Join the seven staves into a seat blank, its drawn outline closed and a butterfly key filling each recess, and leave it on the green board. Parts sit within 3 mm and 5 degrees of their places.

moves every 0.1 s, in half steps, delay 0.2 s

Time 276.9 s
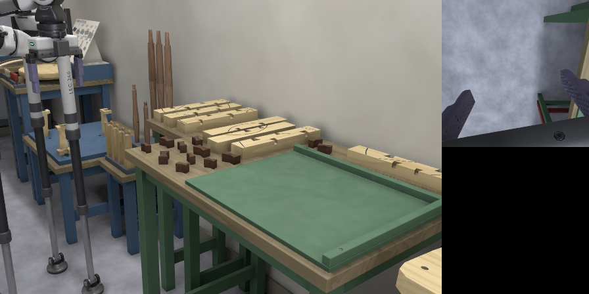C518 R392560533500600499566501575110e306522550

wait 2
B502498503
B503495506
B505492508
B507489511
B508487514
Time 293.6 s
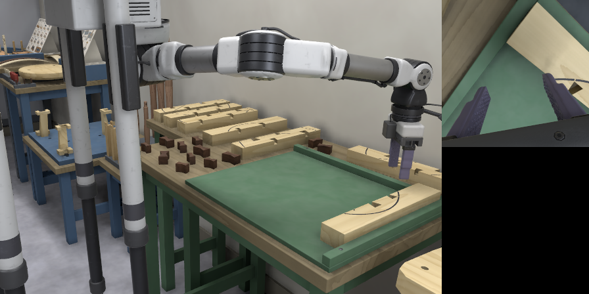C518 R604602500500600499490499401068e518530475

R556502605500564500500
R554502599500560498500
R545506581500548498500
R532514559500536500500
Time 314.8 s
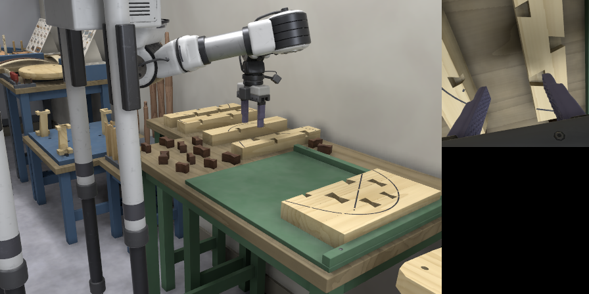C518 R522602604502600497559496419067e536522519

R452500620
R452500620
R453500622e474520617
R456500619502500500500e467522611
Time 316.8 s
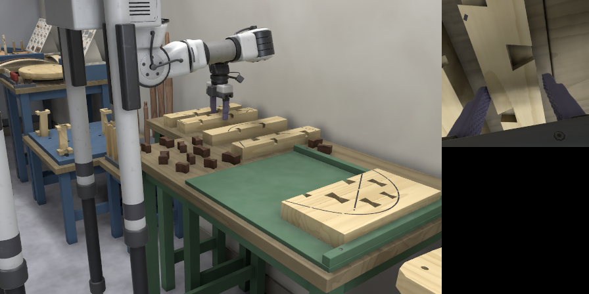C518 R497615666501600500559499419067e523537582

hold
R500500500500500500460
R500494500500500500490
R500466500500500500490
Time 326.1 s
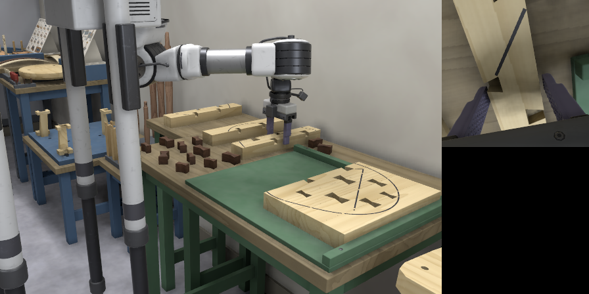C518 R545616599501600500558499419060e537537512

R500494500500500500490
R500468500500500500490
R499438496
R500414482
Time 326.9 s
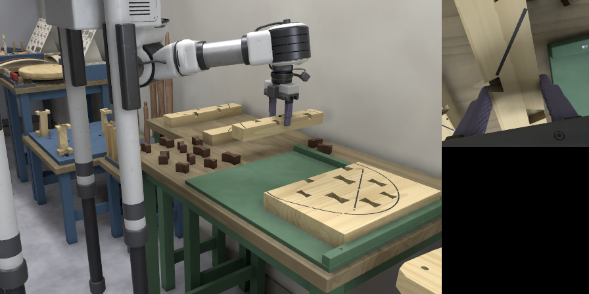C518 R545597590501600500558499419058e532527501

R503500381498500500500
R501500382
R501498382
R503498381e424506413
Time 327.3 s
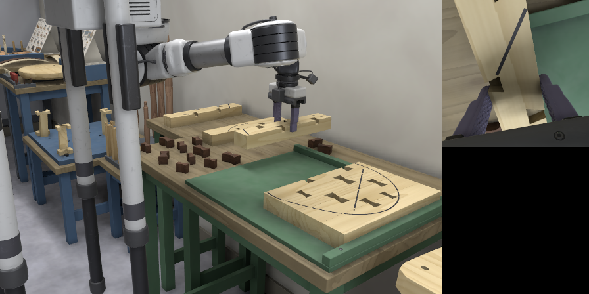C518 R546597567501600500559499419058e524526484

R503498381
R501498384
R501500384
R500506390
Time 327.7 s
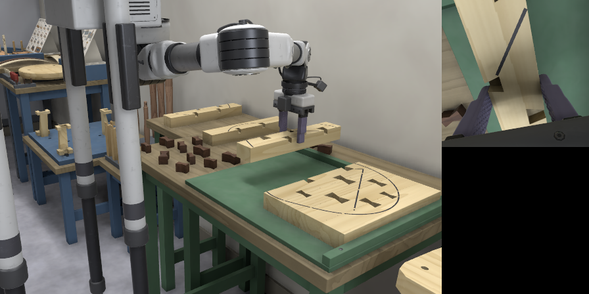C518 R546597541501600500559499419058e507526464

R501514402
R501532434
R502548467
R502542487
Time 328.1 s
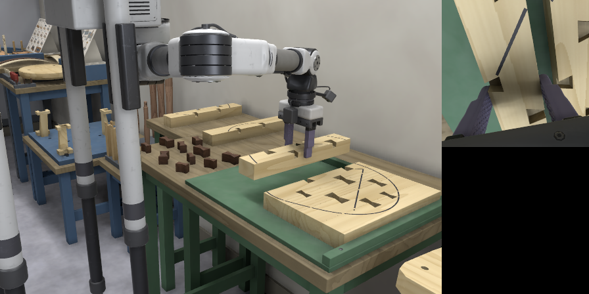C518 R547600518501600499558499419058e489527452

R502526498
R500512500500498500500
hold
hold
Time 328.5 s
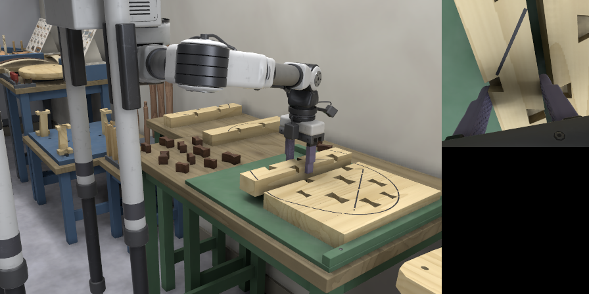C518 R547608516501600499559499419058e487532450

hold
R505516503
R511532506
R512524508
R509510506502502500510
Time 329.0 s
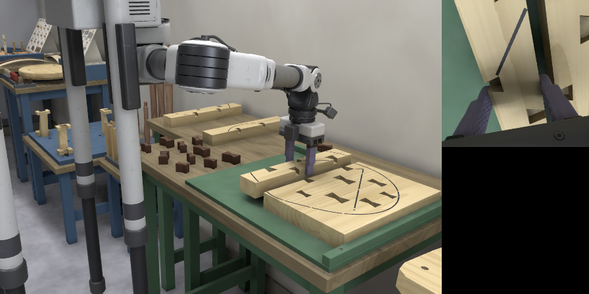C518 R547610516501600499559499419058e488533450

R505502503502502500509
R504500501
hold
R504500501500500498500
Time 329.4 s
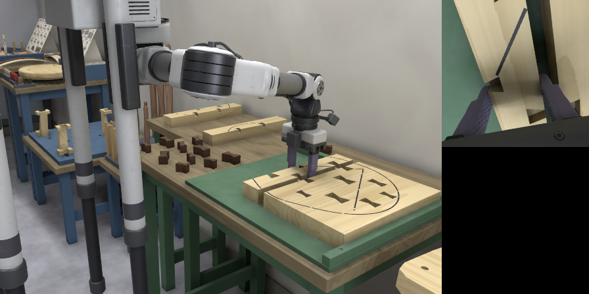C518 R549613517500600500559500419058e490535451

hold
R498498500498500498500
R498494498488500492500
R498488498476500484500
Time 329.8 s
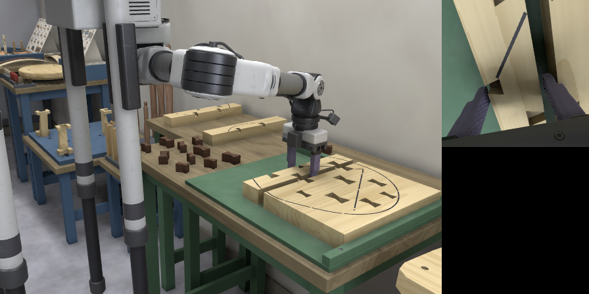C518 R550613517501600499559499419067e491535451

R496482499472500481500
R496482499472500481500
R504490491484500489500
R513496485495500497500
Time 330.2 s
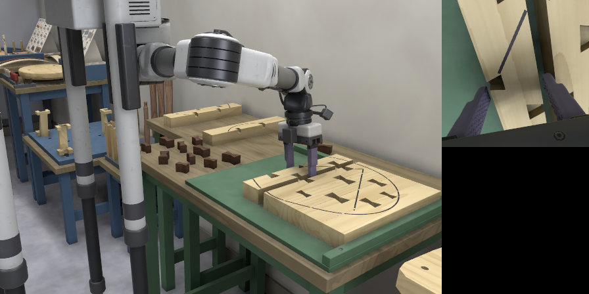C518 R549611517511598485558482421067e493529454

R517500482
R517500484
R514500489
R511500492
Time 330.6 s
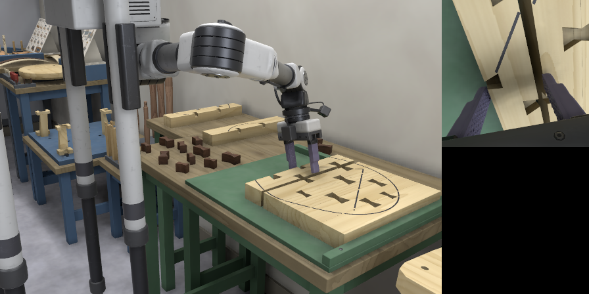C518 R551609515516596478557473422067e495526455

R505500497
hold
hold
R499486504509500504500
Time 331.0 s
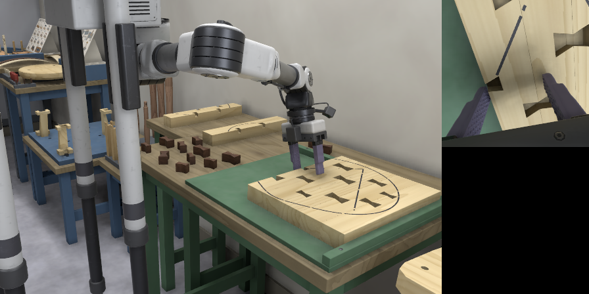C518 R553609513516596478557473422068e494526455

R493472516518500511500
R480468543521500514500
R468472574517500515500e518510507
R460484598510500508500
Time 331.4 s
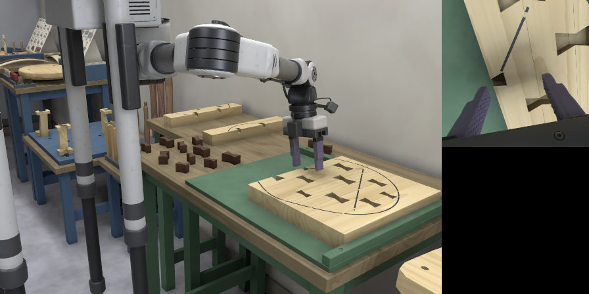C518 R552605515511599487558483420067e492526454

R455496611505500503500
R452500616502500502500
R452500618
R454500617502500502500
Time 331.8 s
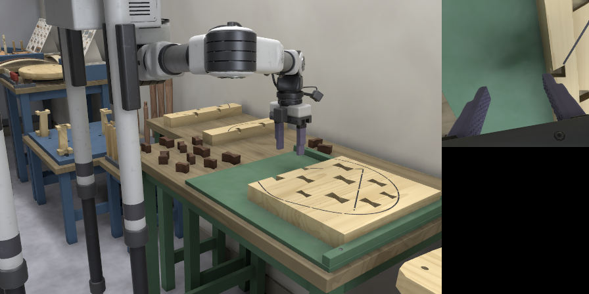C518 R543602537505600494558492419067e501527459

R452500618e580510584
R452500618e578510595
R454500617e574510604
R454500615502500502500
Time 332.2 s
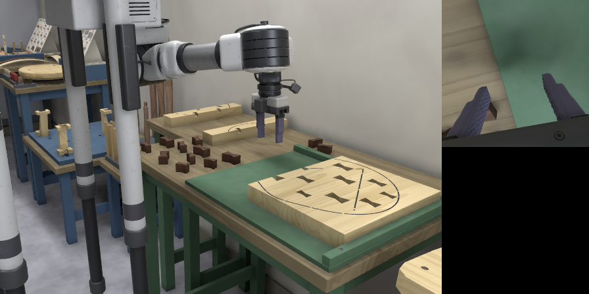C518 R532602564505600495558493419067e518527475

R454500617
R454500617502498502500
R454500617
R454500617502500502500
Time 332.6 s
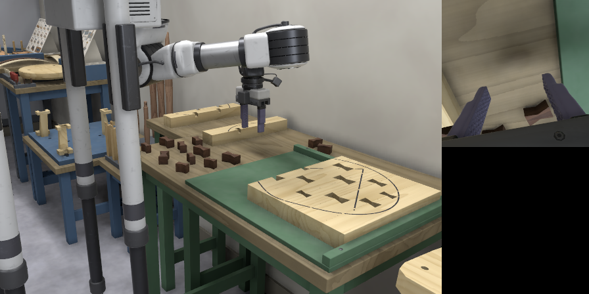C518 R521602589504600496559494419067e532529500

R454500617
R454500617502500502500
R454500617
R454500617e487518621
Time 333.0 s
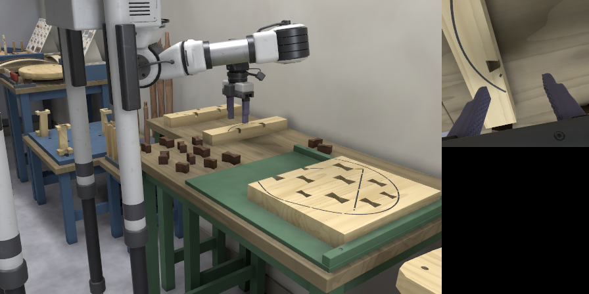C518 R511602615503600497559496419067e538530529

R454500617
R454502617504500501500
R454500619
R454500619
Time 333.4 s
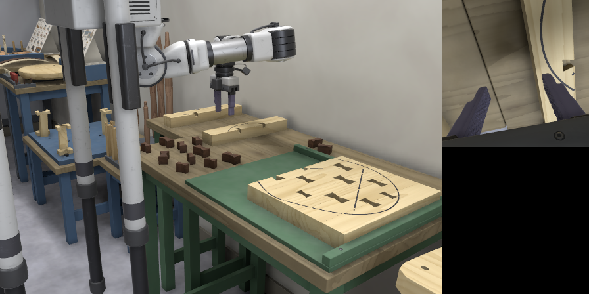C518 R500602641502600497559496419067e535533557

R454500619502498500500
R458500614504498501500
R460500608
R467506590
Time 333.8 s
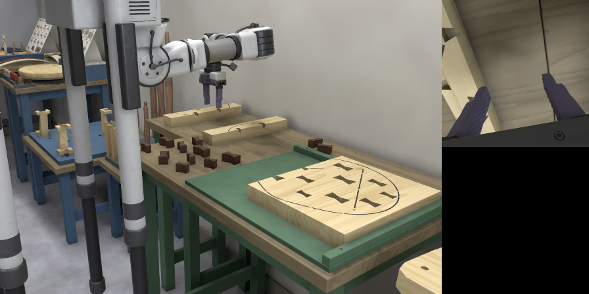C518 R489603667501600498559498420067e523535582

R475514570
R488520541
R497522517
R503514504
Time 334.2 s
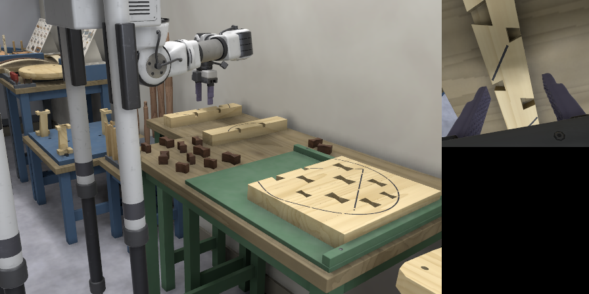C518 R482605685501600499560499420067e509538598

hold
hold
hold
hold
R502500500
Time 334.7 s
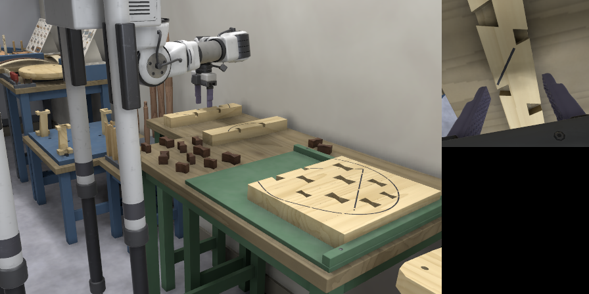C518 R482607686501600500560499420067e507540600

hold
R502500500
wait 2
R500520500
R498538500
R498544500
R498536502500502500460
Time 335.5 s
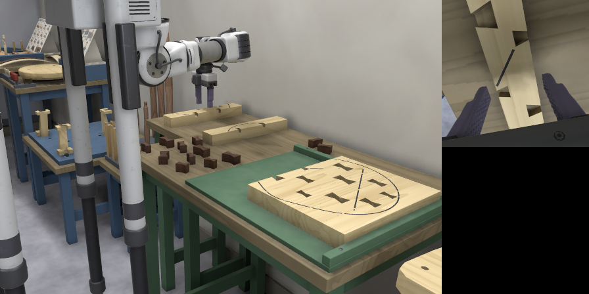C518 R482609686501600500560499420067e507541600

R500518500500502502460
R500506500500500500460
R500500500
R498500500500500500460
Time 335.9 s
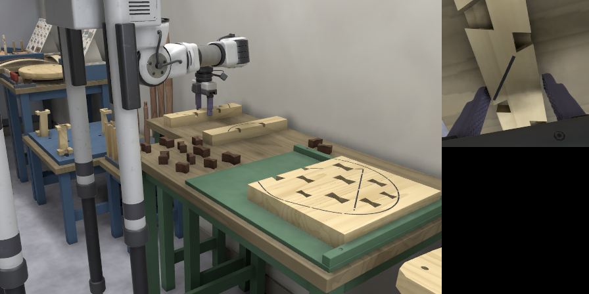C518 R482616686501600500559499419067e507544600

R500500500502500500490
R500494500500500500490
R500464500500500500490
R501430496500496500500
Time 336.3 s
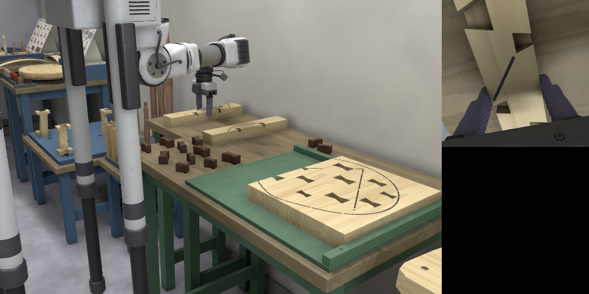C518 R482616686501600500559499419058e507544600

R509408472500484500500
R520412445500470500500
R531446412500452500500
R541482388500436500500
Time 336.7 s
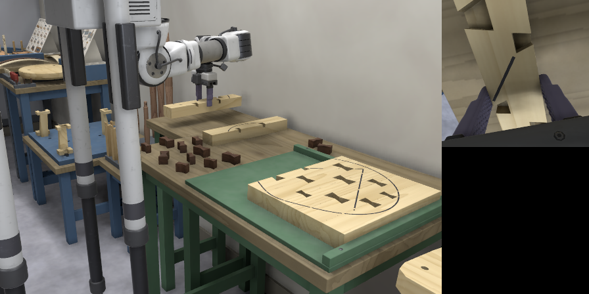C518 R483604683501600500563499423058e509538598

R545498377498430500500
R544498373498430500500e565504387
R544498373498430500500e556506383
R544500375498430502500
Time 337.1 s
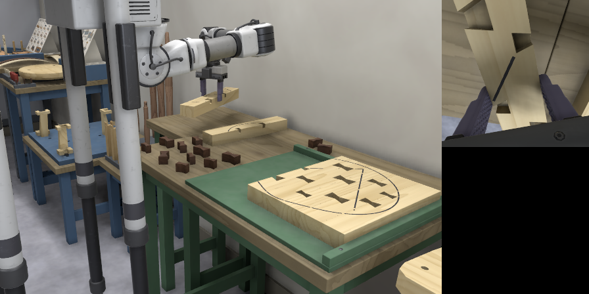C518 R491597661502600501590499457058e525533578

R542500375498430502500
R542500375498430500500
R542498375498430500500
R544498375498430500500
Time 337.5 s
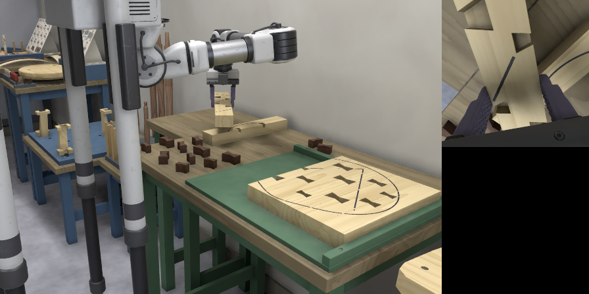C518 R501597634501600501600499509058e536534551

R544500375498430500500
R542500375500430500500
R542500375500430500500
R542500375498430500500
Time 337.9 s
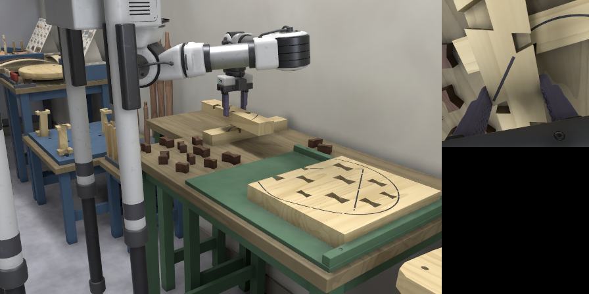C518 R511597607501600500581499559058e538534521

R543500377498432500500
R543498377500432500500
R545498377500430500500
R545498377498430500500
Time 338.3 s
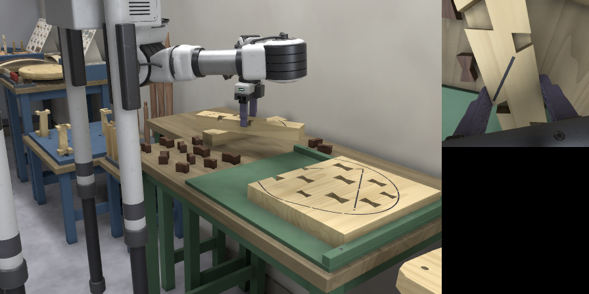C518 R520597580501600500539499592058e529535490

R543500377498430500500
R543500377500432500500
R543500379500434500500
R541506388500438500500
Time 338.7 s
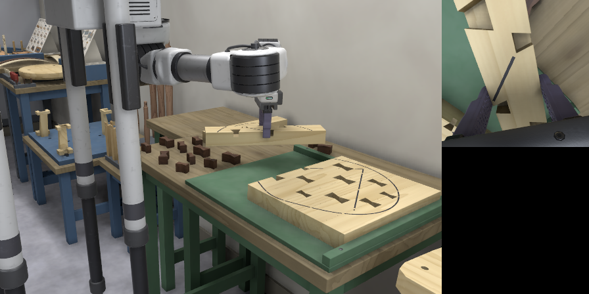C518 R530597553501600500486500599058e510537465

R529530421500456500500
R518552456500476498500
R508548480498490498500
R501532496
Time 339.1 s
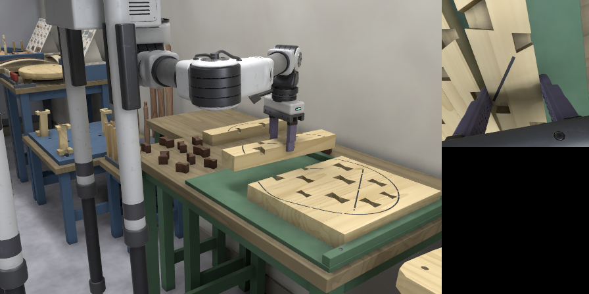C518 R538600530501600500445500584058e493541452

R498514500
hold
R500498500
hold
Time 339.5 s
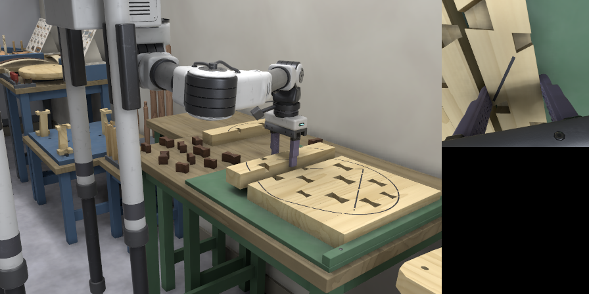C518 R539608528501600499441501581058e491544451

R500502502
R504516501
R509530502500500502500
R511524504
R509512506500500500510e507516503
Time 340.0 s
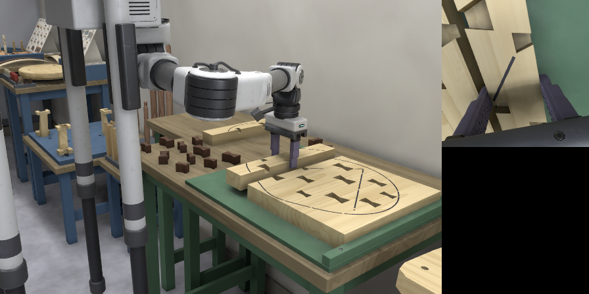C518 R539610528501600499441501581058e492545452

R505502505502500500509e502510502
Re503506504
hold
R500502500500500500500
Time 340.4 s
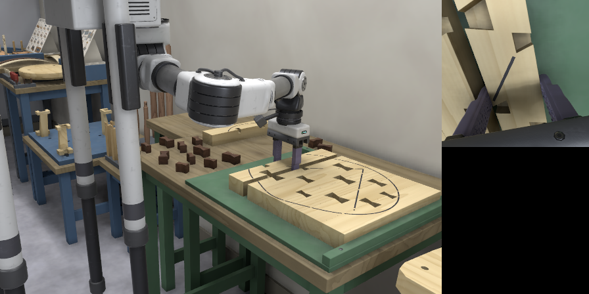C518 R541613529500600499441501581058e493548453

hold
R500498498498500498500
R500492500488500492500
R498486500478500484500
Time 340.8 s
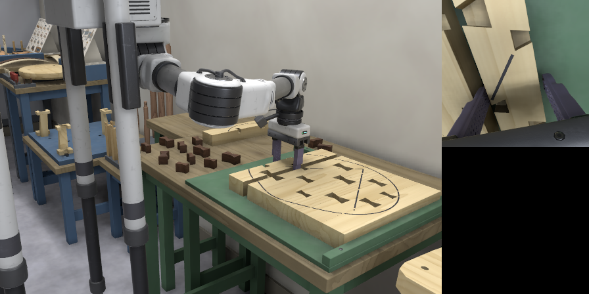C518 R541613529500600500441500581067e493548453

R498484500473500479500
R500484498474500481500
R505490493484500489500
R512496487
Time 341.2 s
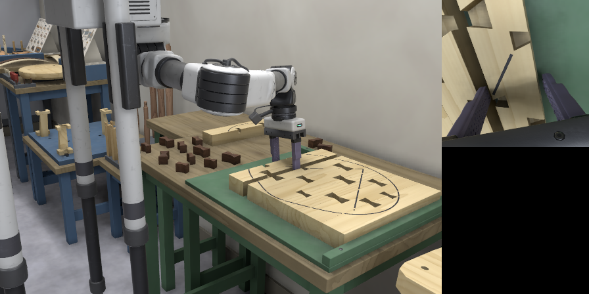C518 R541611529511598486442518580067e498542455

R515500483
R517500482
R516500487
R511500494
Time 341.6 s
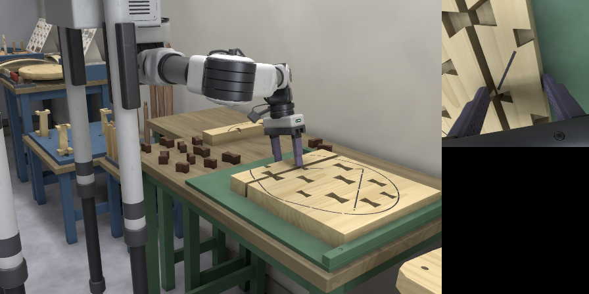C518 R543609526516597479443526578067e499539456

R506500499
hold
hold
hold
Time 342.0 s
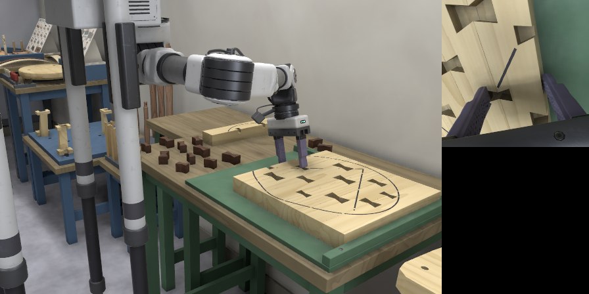C518 R545609525515597479443526578068e499538456

R499486504509500504500
R494472513516500511500
R485468540519500515500
R482470571519500513500e528518519
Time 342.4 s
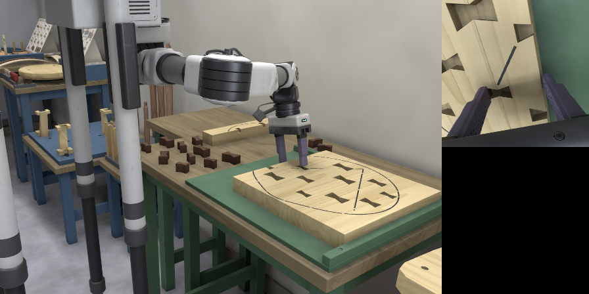C518 R545607526513598484443521579067e498539455

R481482598512500508500
R478496613505500505500
R476500617503500504500
R474502617
